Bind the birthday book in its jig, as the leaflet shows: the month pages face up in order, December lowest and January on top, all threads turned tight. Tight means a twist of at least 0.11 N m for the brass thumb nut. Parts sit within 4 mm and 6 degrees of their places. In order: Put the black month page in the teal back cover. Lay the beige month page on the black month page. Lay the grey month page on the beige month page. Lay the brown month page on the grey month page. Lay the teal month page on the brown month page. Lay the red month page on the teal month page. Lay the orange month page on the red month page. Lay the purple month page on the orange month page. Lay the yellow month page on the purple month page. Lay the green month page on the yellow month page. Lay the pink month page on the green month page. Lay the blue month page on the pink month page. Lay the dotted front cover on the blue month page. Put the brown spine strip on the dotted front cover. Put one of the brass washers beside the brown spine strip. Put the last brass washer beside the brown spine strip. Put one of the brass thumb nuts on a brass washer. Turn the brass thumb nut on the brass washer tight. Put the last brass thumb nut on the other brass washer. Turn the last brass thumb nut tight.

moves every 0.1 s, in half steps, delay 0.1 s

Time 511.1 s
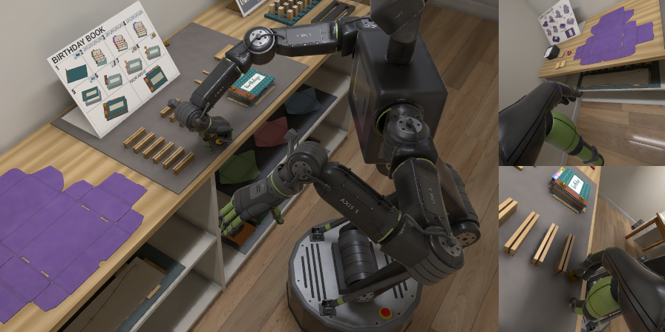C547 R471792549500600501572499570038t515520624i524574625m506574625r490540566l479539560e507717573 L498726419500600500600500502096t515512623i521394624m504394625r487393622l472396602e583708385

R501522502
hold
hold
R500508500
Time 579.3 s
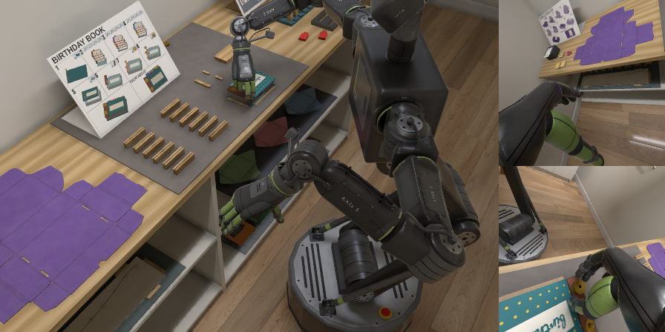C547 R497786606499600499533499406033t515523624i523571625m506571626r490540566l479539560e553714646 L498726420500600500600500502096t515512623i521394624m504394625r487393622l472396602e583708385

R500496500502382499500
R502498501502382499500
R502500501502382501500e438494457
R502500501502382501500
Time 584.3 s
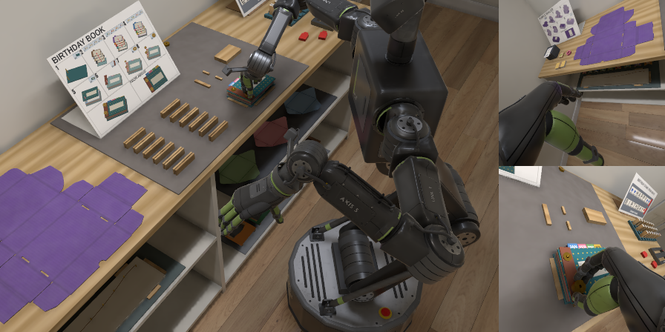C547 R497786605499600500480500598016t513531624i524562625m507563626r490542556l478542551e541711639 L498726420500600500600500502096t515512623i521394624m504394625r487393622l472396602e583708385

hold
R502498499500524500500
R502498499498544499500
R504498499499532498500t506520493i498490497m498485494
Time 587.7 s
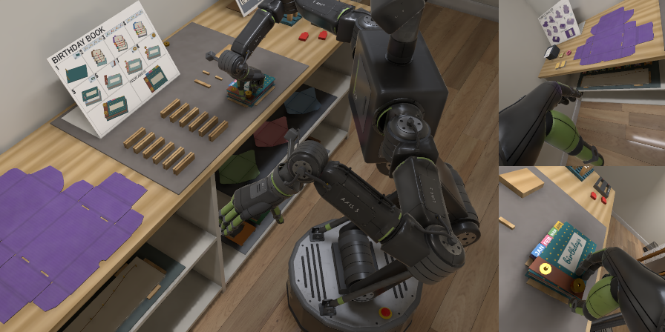C547 R497786605500600500560499580039t514520625i524575625m507574626r490541561l478539556e531709631 L498726420500600500600500502096t515512623i521394624m504394625r487393622l472396602e583708385

R501496502r500498504l500500502
R501482502
R502462501r500500502l501500502e505476504
R502426501r500501501e508448502
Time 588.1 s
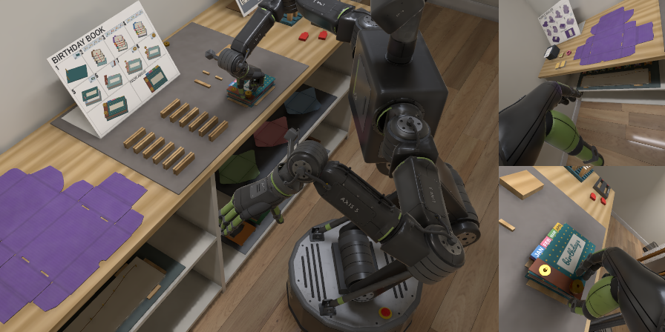C547 R497782605500600500560500580039t515520625i524574625m506574626r490539565l478540558e532707632 L498726420500600500600500502096t515512623i521394624m504394625r487393622l472396602e583708385

R502400501r500501501e512430501
R504428501l500499501e512444501
R504474501r500500501
hold
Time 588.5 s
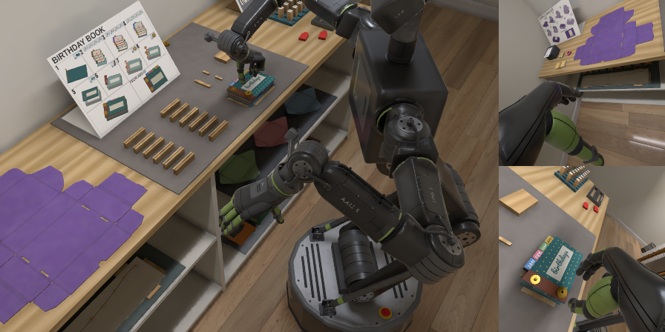C547 R497768605500600500560500580039t515520625i524574625m506574626r490540566l478539560e533696632 L498725420500600500600500502096t515512623i521394624m504394625r487393622l472396602e583708385

hold
hold
B497495506
R502498501 B493485516
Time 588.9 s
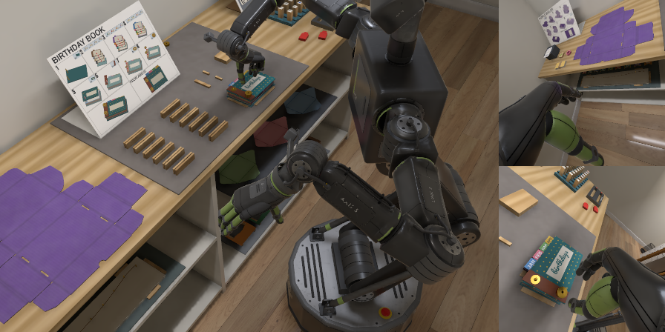C547 R497768605501600501560499580039t515520625i524574625m506574626r490540566l478539560e533696632 L499726419500600500600500502096t515512623i521394624m504394625r487393622l472396602e584708386

R503498505498500501500 B489474528
B485464539
B481455548
R503500505 B479448555
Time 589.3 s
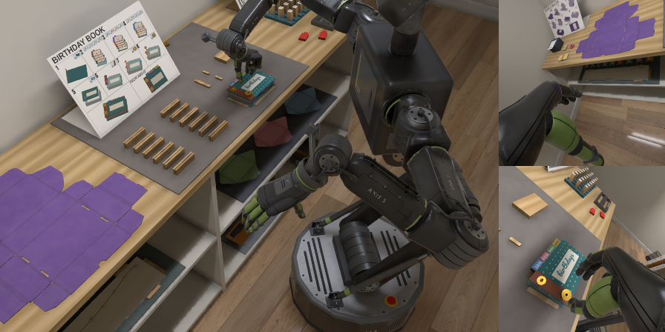C547 R494768609500600500550500586039t515520625i524574625m506574626r490540566l478539560e527697640 L517725425500600500599500513096t515512623i521394624m504394625r487393622l472396602e604708400

B477443560
B476440564
B476439565
B477440564
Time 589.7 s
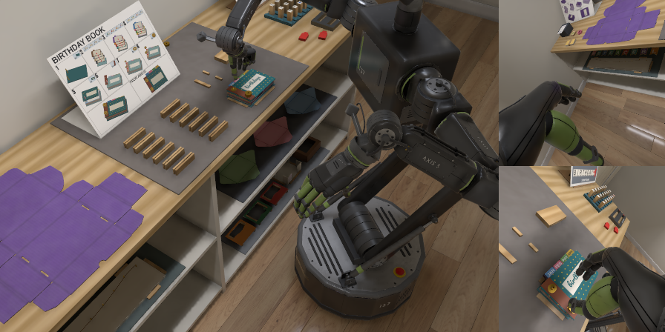C547 R488768614500600500533500594039t515520625i524574625m506574626r490540566l478539560e514697650 L545725437500600500595500532096t515512623i521394624m504394625r487393622l472396602e635708430

B478443560
B479449555
B482456548
B485464539
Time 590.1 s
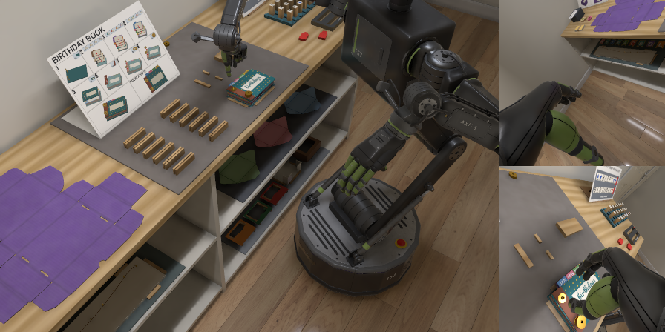C547 R481768618500600499517501599039t515520625i524574625m506574626r490540566l478539560e501697658 L567725454500600500588500547096t515512623i521394624m504394625r487393622l472396602e658708460

B489474528
B493485516
hold
hold
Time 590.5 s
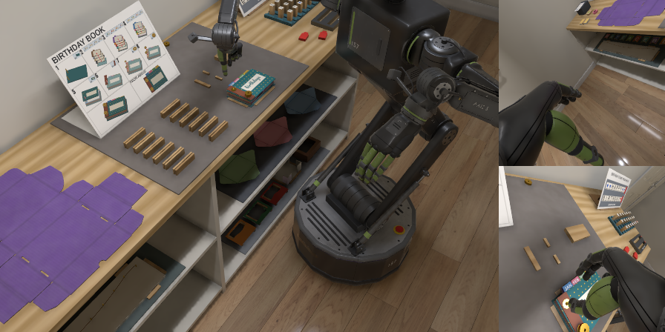C547 R479768619500600499511501599039t515520625i524574625m506574626r490540566l478539560e496696660 L574725460500600500585500552096t515512623i521394624m504394625r487393622l472396602e664708472

hold
hold
hold
hold
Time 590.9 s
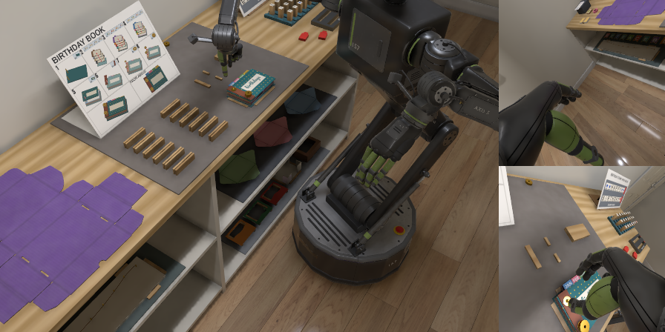C547 R479768618500600500511500599039t515520625i524574625m506574626r490540566l478539560e497697660 L574726458500600500585500552096t515512623i521394624m504394625r487393622l472396602e664708471

hold
hold
hold
R485498523500490500500
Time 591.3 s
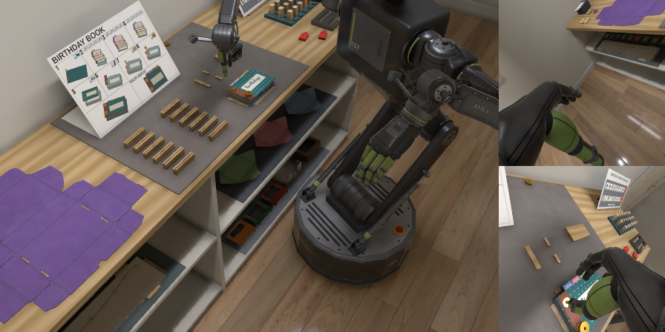C547 R479768618500600500511500599039t515520625i524574625m506574626r490540566l478539560e497697660 L574726459500600500585500552096t515512623i521394624m504394625r487393622l472396602e664708471

R467500551500480500500
R449504575500470500500
R436508590501462502500
R430510598501458502500
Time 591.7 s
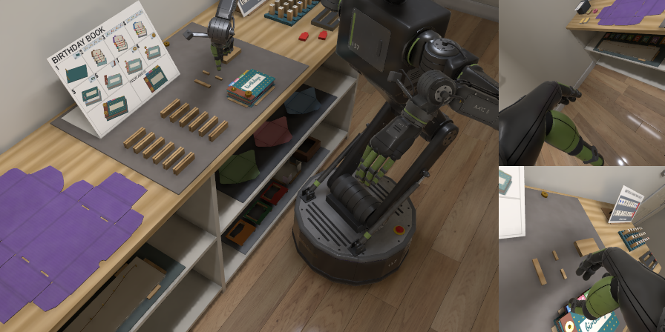C547 R468769632500600500490500599039t515520625i524574625m506574626r490540566l478539560e501698672 L574726459500600500585500552096t515512623i521394624m504394625r487393622l472396602e664708471

R428510598500456500500
R428510596500456500500
R430510596501458502500
R430510598501458502500e545534559
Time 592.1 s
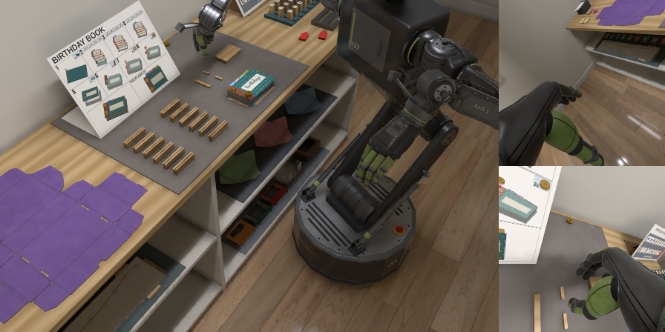C547 R454772650501600499462501593039t515520625i524574625m506574626r490540566l478539560e508702683 L574725459500600500585500552096t515512623i521394624m504394625r487393622l472396602e664708471

R430508598501458502500
R430508598501458502500
R428508596499458502500
R428508596499458502500
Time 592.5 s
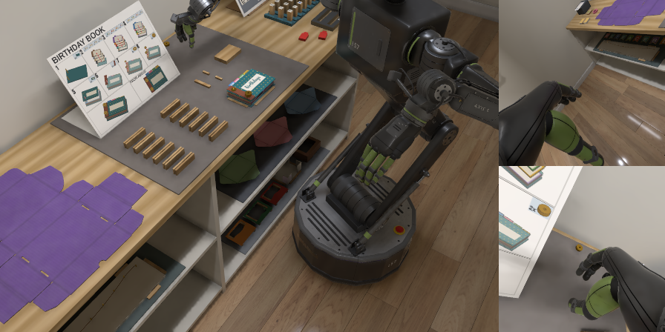C547 R436775674501600500432501574039t515520625i524574625m506574626r490540566l478539560e517708694 L574725459500600500585500552096t515512623i521394624m504394625r487393622l472396602e664708471

R431510594499458502500
R431518593499458502500 L502498501
R433526587499460502500
R447532568501468504500
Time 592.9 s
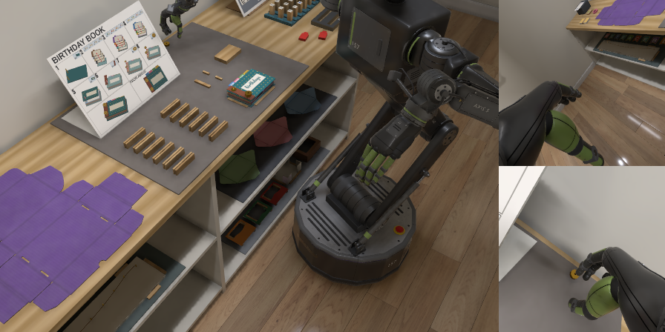C547 R422779694502600500413502550039t515520625i524574625m506574626r490540566l478539560e515710692 L574725459500600500585500552096t515512623i521394624m504394625r487393622l472396602e664708471

R464534546501478504500
R481520522
R492504506
hold
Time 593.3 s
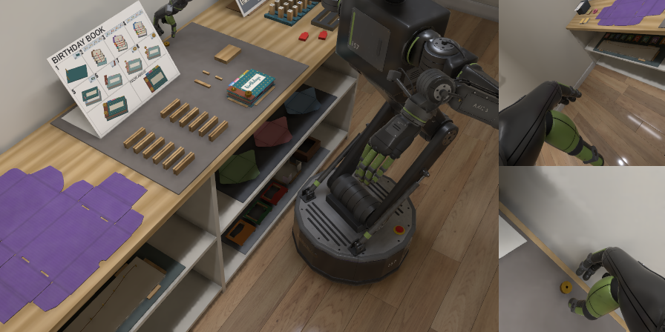C547 R416784700501600500409501541039t515520625i524574625m506574626r490540566l478539560e511712688 L573725459500600500585500552096t515512623i521394624m504394625r487393622l472396602e664708471

R501496498499500502500
hold
R501502498
R501518498
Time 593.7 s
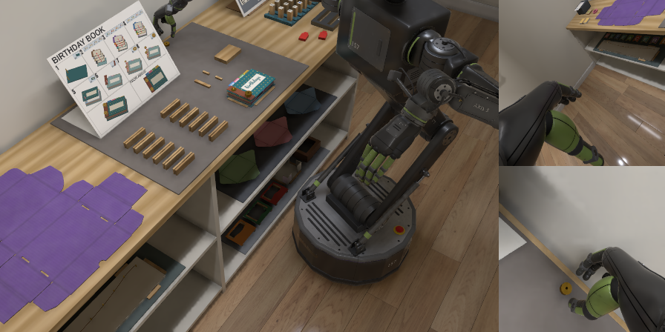C547 R416785700500600500409500541039t515520625i524574625m506574626r490540566l478539560e511712688 L574725459500600500585500552096t515512623i521394624m504394625r487393622l472396602e664708471

R499536496
R499536496
R501528498
R501522498
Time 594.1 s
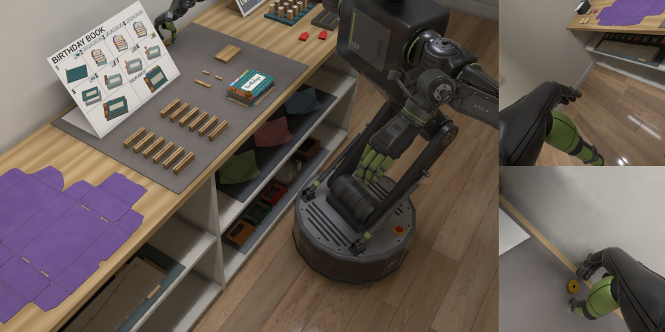C547 R416791699500600500409500541039t515520625i524574625m506574626r490540566l478539560e509714686 L573725459500600500585500552096t515512623i521394624m504394625r487393622l472396602e664708471

R502516501
R502508499
hold
hold
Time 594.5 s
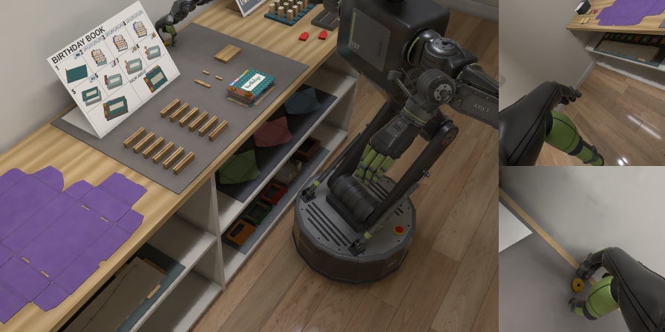C547 R416794699500600500409500541038t514520625i524574625m506574625r490540566l478539560e508716684 L574725459500600500585500552096t515512623i521394624m504394625r487393622l472396602e664708471

hold
R502500501
R502498501
Rt501500500
Rt501500499
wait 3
Rt500500501
R502496499m501500500
hold
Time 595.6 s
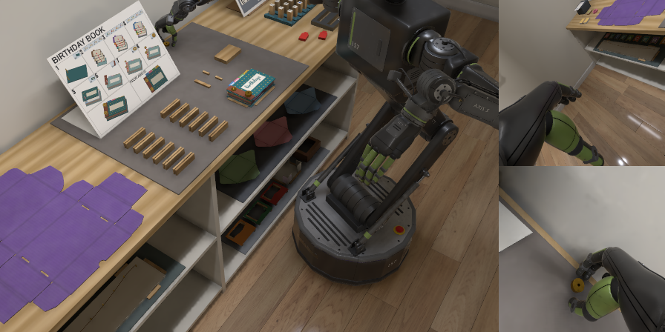C547 R416794699500600500409500541038t515520624i524574625m506574625r490540566l478539560e508716684 L574725459500600500585500552096t515512623i521394624m504394625r487393622l472396602e664708471

R502496499
hold
Rm499500500
hold
Rt500506500i500496500m500495500
Rm500495500
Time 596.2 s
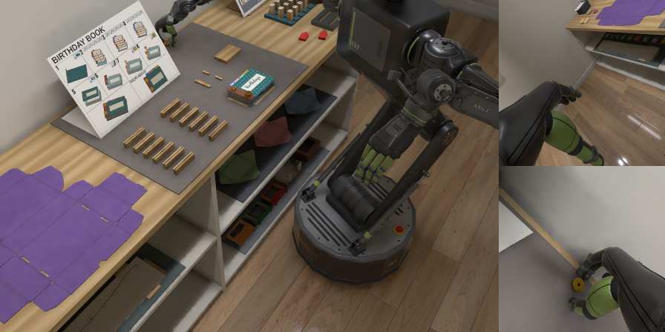C547 R416794699500600500409500541038t515521625i524574625m506574625r490540566l478539560e508716684 L574725459500600500585500552096t515512623i521394624m504394625r487393622l472396602e664708471

Rt500506500i500496500m500495500
Rt500505500i500496500m500495500
Rt500505500i500496500m500495500
Rt500505500i500496500m500495500
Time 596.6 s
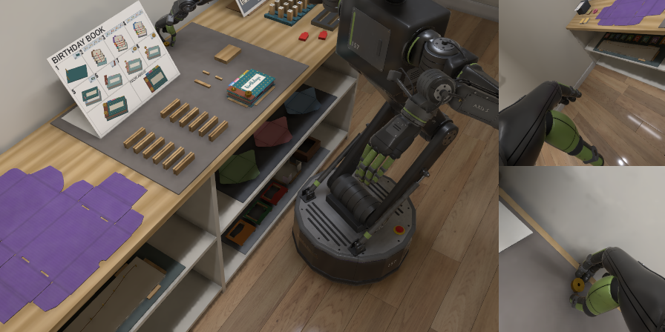C547 R416794699500600500409500541024t515528625i524568625m506567625r490540566l478539560e508716684 L574725459500600500585500552096t515512623i521394624m504394625r487393622l472396602e664708471

Rt500505500i500496501m500495500
Rt499500500i500496501m500497500
Rt500502499i500499500m500499499
Rt500507498i499498499m500497499r500500499l501500499
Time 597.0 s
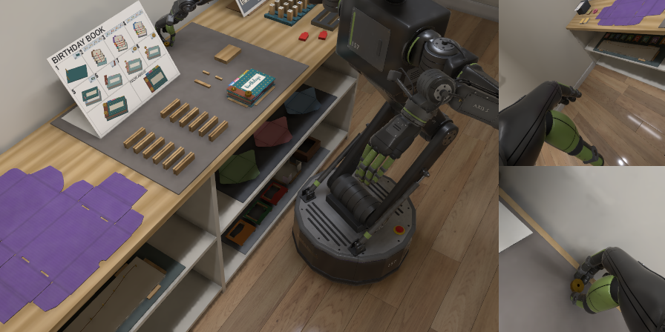C547 R416794699500600500409500541019t515530625i524565626m506563626r490540566l478539560e508716684 L574725459500600500585500552096t515512623i521394624m504394625r487393622l472396602e664708471

Rt501513496i499497498m500496498r500500497l501500497
Rt501514496i499495498m500494498
R502492499r500500497
R502482499t500511497i499494498r500500497l501501497
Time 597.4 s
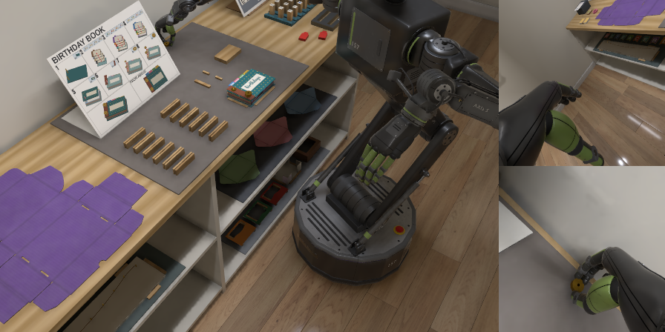C547 R416794699500600500409500541017t516533624i524566625m506563625r490540563l479539557e509716685 L573725459500600500585500552096t515512623i521394624m504394625r487393622l472396602e664708471

R502474501
R502470501r500500497
R502466501r500500497l500500498
R502460501
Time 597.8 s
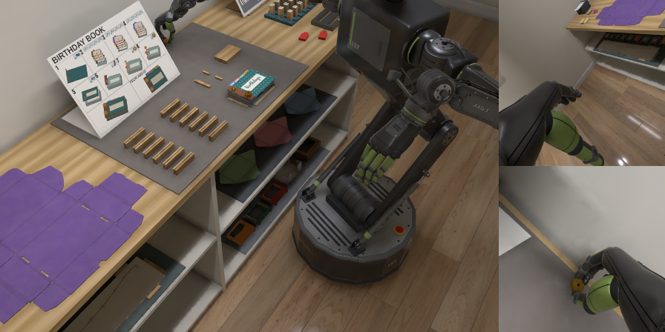C547 R416789699500600500409500541017t516532624i523565625m506563625r490540560l479540555e510713687 L574725459500600500585500552096t515512623i521394624m504394625r487393622l472396602e664708471

R502466501r500501497l500500498
R502482499
hold
Rr499501499l500501499
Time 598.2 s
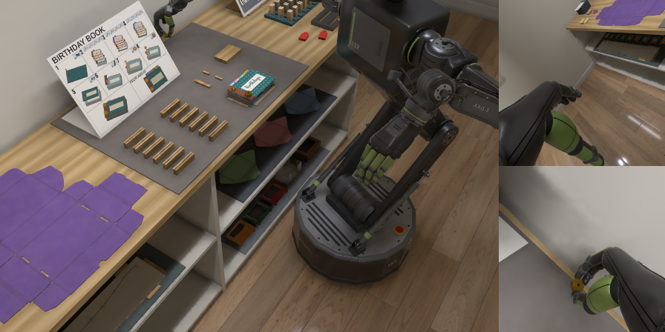C547 R416784699500600500409500541017t516532624i523565625m506563625r490541557l479540552e511712688 L574725459500600500585500552096t515512623i521394624m504394625r487393622l472396602e664708471

hold
R507486490500504500500
R519466476500514500500r500502499l500501499
R535456460500528500500
R548460441500540500500
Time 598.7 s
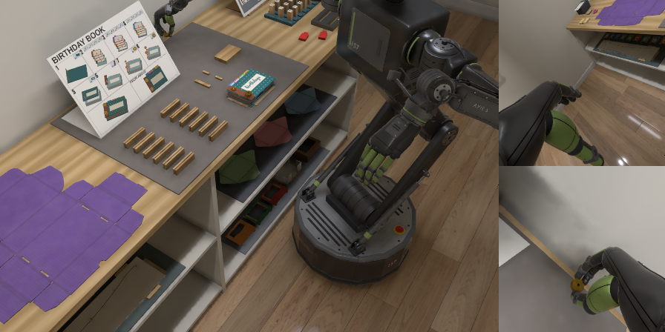C547 R419780696500600500412500547017t516532624i523565625m506563625r490542556l478541551e515710692 L573725459500600500585500552096t515512623i521394624m504394625r487393622l472396602e664708471

R556472431500548500500
R556482429500550500500
R557488427500550500500
R559492426501548498500
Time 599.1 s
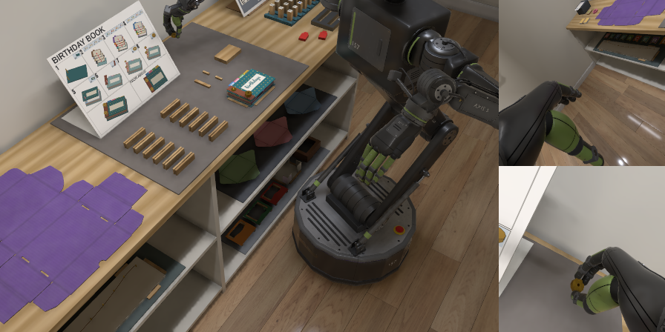C547 R430775681499600500434500575017t516532624i523565625m506563625r490543556l478542551e516709693 L574725459500600500585500552096t515512623i521394624m504394625r487393622l472396602e664708471

R559492426501548498500e475486472
R559492427499550498500e468484466
R559492427499550498500e469486464
R559496427499550498500e466490459
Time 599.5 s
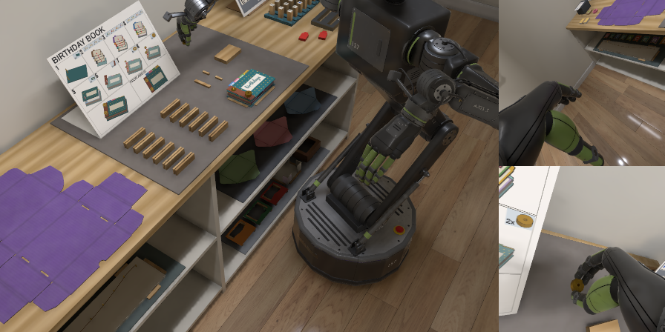C547 R443773666499600500465500594017t516532624i523565625m506563625r490543556l478542551e510706687 L574725459500600500585500552096t515512623i521394624m504394625r487393622l472396602e664708471

R559498426499548498500e465490455
R559502426499548498500
R559504427499550498500
R560506428499550496500
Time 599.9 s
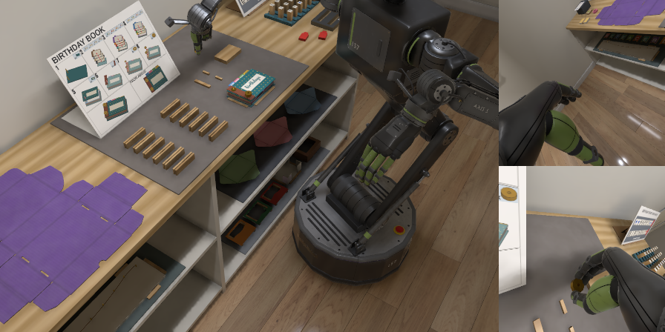C547 R455773650498600500501500600017t516532624i523565625m506563625r490543556l478542551e504705678 L574725459500600500585500552096t515512623i521394624m504394625r487393622l472396602e664708471

R560508428499550496500
R560508428499550498500
R560508428499548498500e478494454
R560508428499548498500e480492455
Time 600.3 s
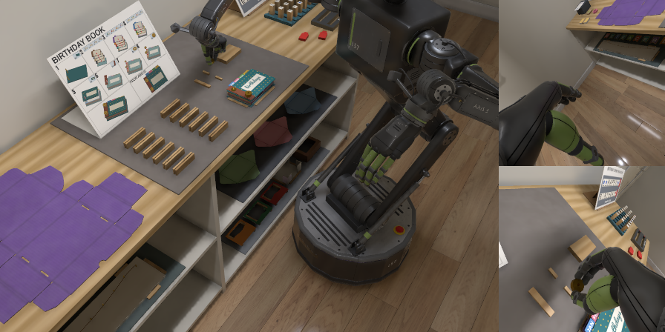C547 R467775635499600501537500593017t516532624i523565625m506563625r490543556l478542551e499705668 L573725459500600500585500552096t515512623i521394624m504394625r487393622l472396602e664708471

R559510427497550497500e483498458
R560518428497550497500
R554520435499546498500
R544522448499536498500
